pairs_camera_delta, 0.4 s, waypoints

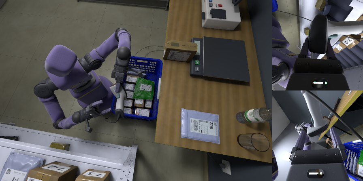R -163 83 644, 90 -38 -23, 42 60 68, 68. L -95 -14 642, -22 88 42, 1 43 -90, 43. Camera 1456, -2 -33 -94

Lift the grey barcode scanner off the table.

R: position x=+0 y=+0 z=+0 | L: position x=-3 y=+1 z=+0 rotation rx=-0.8 ry=-0.8 rz=+0.3 grip=-10
